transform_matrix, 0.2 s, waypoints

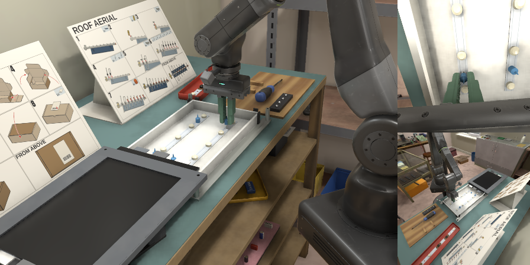R 448 171 36, 0 0 -100, 77 63 0, 12. Base. Camera -507 599 549, 83 -30 -47, -36 -93 -4
matrix: -0.633 0.774 0.003 0.448 0.774 0.633 0.000 0.171 -0.001 0.002 -1.000 0.036; gripper: 0.012
base: 0.000 0.000 0.000

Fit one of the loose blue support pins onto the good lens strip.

matrix: -0.633 0.774 0.003 0.448 0.774 0.633 0.001 0.171 -0.001 0.003 -1.000 0.030; gripper: 0.008
